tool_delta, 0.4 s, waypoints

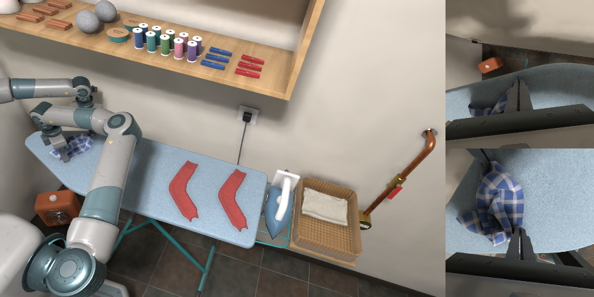R -579 951 775, -3 100 3, 65 4 -76, 5. L -520 951 950, -5 100 1, 100 5 0, 2. Base. Camera 1844, 8 72 69, 99 -11 0

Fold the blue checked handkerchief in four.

R501497496499500500496 L500499494498499500498 B500500500
